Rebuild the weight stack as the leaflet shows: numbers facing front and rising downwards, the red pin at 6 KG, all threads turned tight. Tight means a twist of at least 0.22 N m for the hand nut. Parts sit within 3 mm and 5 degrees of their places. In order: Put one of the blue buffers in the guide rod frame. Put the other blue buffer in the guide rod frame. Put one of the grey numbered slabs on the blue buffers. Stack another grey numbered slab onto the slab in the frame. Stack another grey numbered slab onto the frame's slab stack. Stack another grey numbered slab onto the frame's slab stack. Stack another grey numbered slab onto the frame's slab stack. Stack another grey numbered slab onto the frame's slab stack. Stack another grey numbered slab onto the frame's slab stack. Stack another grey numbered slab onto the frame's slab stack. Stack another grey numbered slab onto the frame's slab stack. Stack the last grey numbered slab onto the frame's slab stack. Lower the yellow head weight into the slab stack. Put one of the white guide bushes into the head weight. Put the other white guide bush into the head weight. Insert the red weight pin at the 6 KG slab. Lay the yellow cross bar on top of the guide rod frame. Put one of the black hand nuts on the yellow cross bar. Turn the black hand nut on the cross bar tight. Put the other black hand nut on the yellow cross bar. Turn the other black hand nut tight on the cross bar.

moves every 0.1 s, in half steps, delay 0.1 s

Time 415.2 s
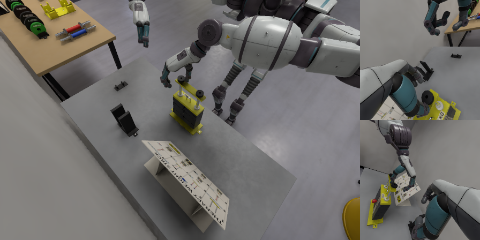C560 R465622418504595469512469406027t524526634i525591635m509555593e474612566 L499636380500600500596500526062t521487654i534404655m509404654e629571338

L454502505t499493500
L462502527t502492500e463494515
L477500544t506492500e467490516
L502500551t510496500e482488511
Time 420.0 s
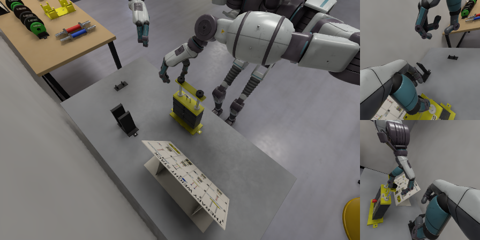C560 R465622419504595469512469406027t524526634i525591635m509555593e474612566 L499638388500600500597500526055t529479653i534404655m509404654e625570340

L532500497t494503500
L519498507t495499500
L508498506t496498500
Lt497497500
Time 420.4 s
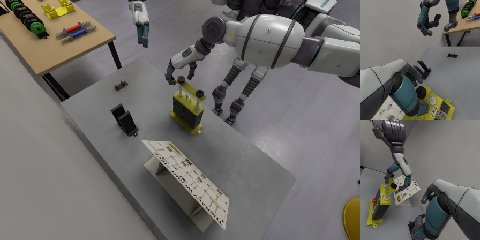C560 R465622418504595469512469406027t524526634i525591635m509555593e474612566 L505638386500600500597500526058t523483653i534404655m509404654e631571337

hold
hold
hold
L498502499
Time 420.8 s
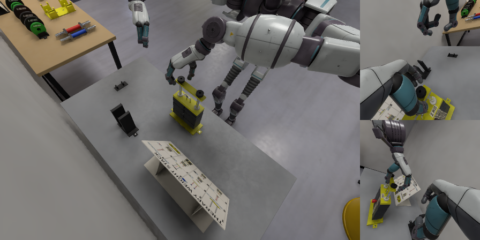C560 R464622418504595469512469406027t524526634i525591635m509555593e474612566 L505638386500600500597500526056t521480653i534404655m509404654e631571337

L498504499t500498500i500502500m501502500
Lt500495500i500505500m501505500
Lm500505500
Lt500496500i500505500m500505500
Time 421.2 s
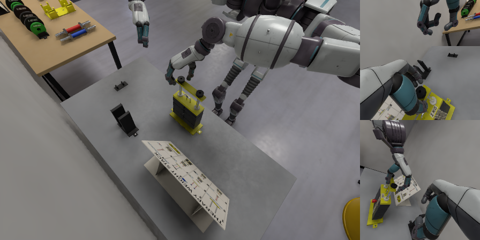C560 R464622418504595469512469406027t524526634i525591635m509555593e474612566 L504638386500600500597500526050t521477653i534407655m509407654e631571337

Lt500496500i500505500m500505500
Li500505500m500505500
Lt500496500i500505500m500505500
Lt500496500i500505500m500505500
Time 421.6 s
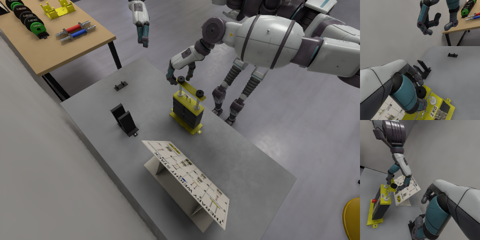C560 R464622418504595469512469406027t524526634i525591635m509555593e474612566 L505638386500600500597500526039t521473653i533413655m509414654e631571337

Lt500496500i500505500m500505500
Lt500496500i500505500m500505500
Lt500496500i500501500m500505500
Lt499500500m500505500
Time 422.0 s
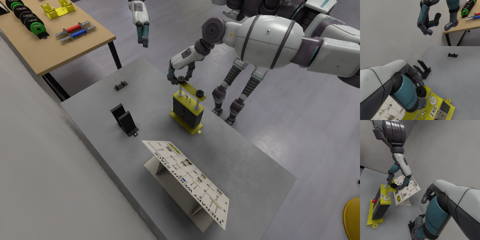C560 R464622418504595469512469406027t524526634i525591635m509555593e474612566 L504638386500600500597500526030t522469653i534417655m509420655e631571337

Lt500495499i500504499m500502499
Lt501483496i499510498m499507497
L500500500500504500500t502476493i498513496m499510495e501490504
L501500502500528500500t502474492i498515495m499511495e514494498
L501500502500554500500t503472491i498517495m500511495e520514490
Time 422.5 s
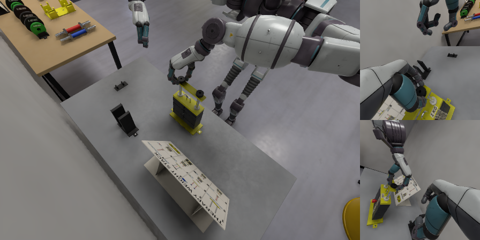C560 R464622418504595469512469406027t524526634i525591635m509555593e474612566 L504638386500600500597500523026t522467653i533417655m508423654e631570338

L501500502502568499500t501469490i498520494m500512495
L499500504502570499500t498470490i498522493m500511495
L500500506502572499500t494471490m500510496
L500500508502568499500t491471490i498524493e486560487
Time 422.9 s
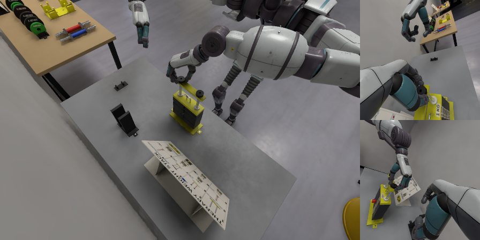C560 R465622418504595469512469406027t524526634i525591635m509555593e474612566 L504638385499600499597500476025t531465653i534415656m508424653e635577335

Re500500500 L501500502502544499500e486538494
Lt489471489i497518494
Li497513496m500511495
hold
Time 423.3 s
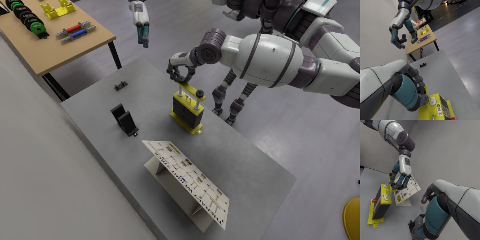C560 R465622419504595469512469406027t524526634i525591635m509555593e474612566 L505638386499600500588501452022t530465653i535422654m508423654e633585333

L499502498499508498500t488471490
L499502498499534498500
L499502498499562498500t487471489m501512495e461550501
Re500500500 L498502499501578498500
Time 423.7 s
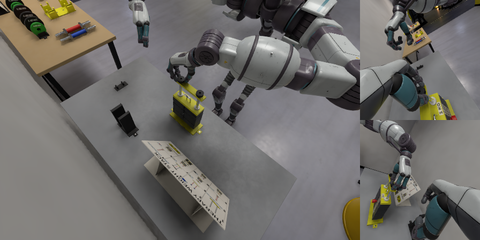C560 R465622419504595469512469406027t524526634i525591635m509555593e474612566 L505638386499600500579501439022t530465653i534421654m507423654e631587333

L498502501501582498500t485471489i498514495
L501502502499560498500
L502502506
L504500507499508498500
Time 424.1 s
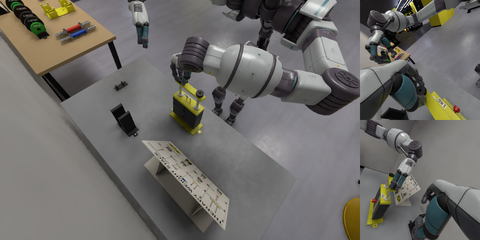C560 R464622418504595470512469406027t524526634i525591635m509555593e474612566 L504638385499600501544501410023t524465653i535419655m508424653e621596335

Lt491472490i497517495m501509496
Lt493476492i498515496m500508496
Lt496490497i499506498m500504498
Lt500501500i500499500m501500500
L504500505499504498500m501499500
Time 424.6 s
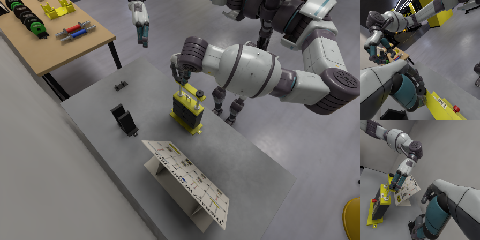C560 R464622418504595469512469406027t524526634i525591635m509555593e474612566 L504638385499600501544501410023t524465653i535419655m507424653e620597335

Li500499500
Lt499500500i500499500m500498500
Lt499501500i500497500m500497500
Lt498505500i500494500m500491501
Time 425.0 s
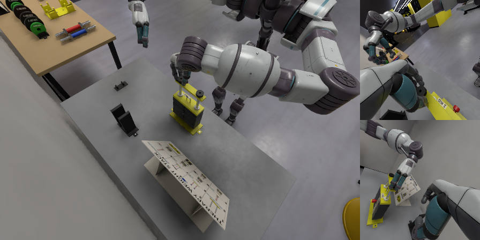C560 R464622418504595469512469406027t524526634i525591635m509555593e474612566 L504638386499600500543501410027t525468653i535417655m507423653e620597335

Lt497509500i499492500m501485500
Lt497512500i499490500m502483500
Li499492500m501489500
Lt499504500
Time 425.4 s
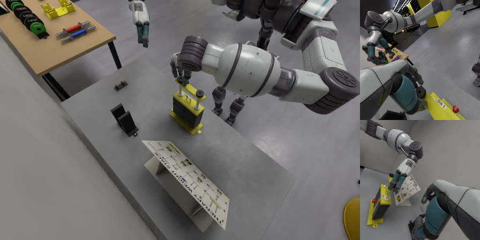C560 R465622419504595469512469406027t524526634i525591635m509555593e474612566 L505638386500600500542500409048t522477653i534408655m508408654e620597335

hold
hold
hold
L500480500
L500456500
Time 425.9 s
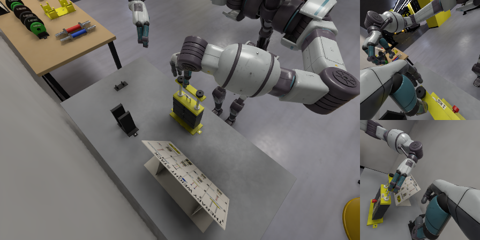C560 R464622418504595469512469406027t524526634i525591635m509555593e474612566 L505638386500600500543500409057t521481653i533404655m509403654e620597335

L503450497500496500500e509470502
L508460492502488501500
L527468470505478503500
L548478443509468504500
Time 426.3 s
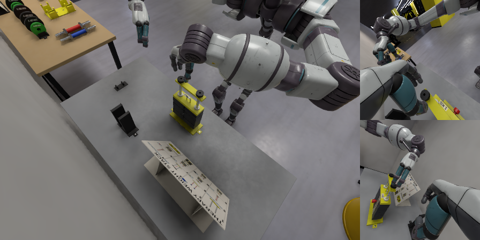C560 R464622419504595469512469406027t524526634i525591635m509555593e474611566 L506628385499600501548502412057t521481653i533404655m509403654e621592335

L569480420510462507500e622508468
L582484408511460509500e642504473
L588486405509462510500e644512480
L586486405508464508500e639512490
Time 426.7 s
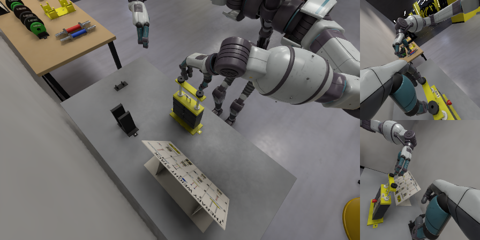C560 R464622418504595469512469406027t524526634i525591635m509555593e474612566 L521624368492599507570511429057t521481653i533404655m509403654e646593329

L586498405508464506500e632518498
L583492404507464509500e631512507
L585494403505462511500e627514514
L586494405505462511500e624516521
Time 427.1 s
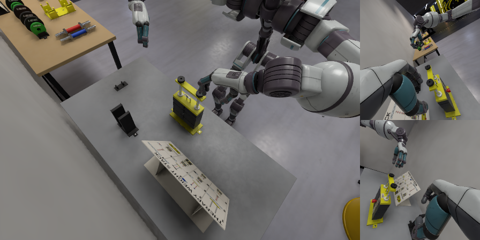C560 R464622418504595469512469406027t524526634i525591635m509555593e474612566 L539622347483598509585519452057t521481653i533404655m509403654e675596329

L583498410505462511500
L577498418503462510500
L557504438502466508500
L535504461500472508500
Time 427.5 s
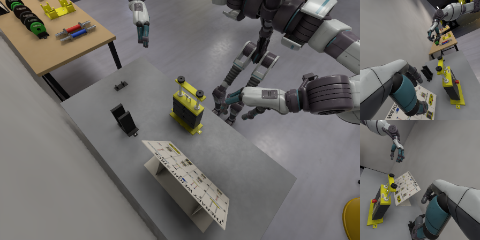C560 R465622418504595469512469406027t524526634i525591635m509555593e474612566 L556621328473596506594528478057t521481653i533404655m509403654e700600334

L516504483500482506500
hold
hold
hold
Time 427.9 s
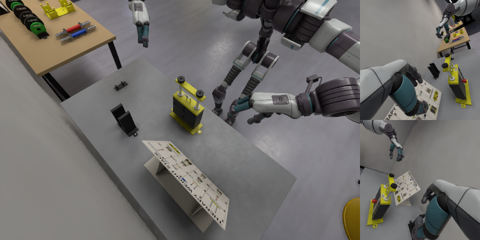C560 R464622419504595469512469406027t524526634i525591635m509555593e474612566 L559622325469595504594531489057t521481653i533404655m509403654e708602337

hold
hold
hold
hold
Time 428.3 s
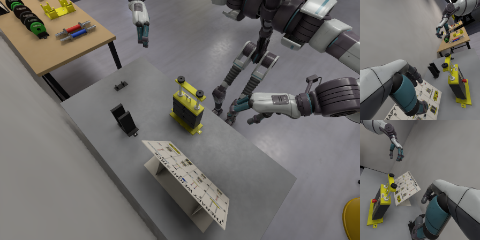C560 R464622418504595469512469406027t524526634i525591635m509555593e474612566 L559622325469595504594531489057t521481653i533404655m509403654e708602337

hold
hold
hold
hold
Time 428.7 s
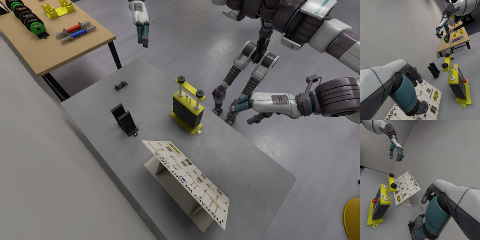C560 R464622418504595469512469406027t524526634i525591635m509555593e474612566 L559622325469595504594531488057t521481653i533404655m509403654e708602337

done
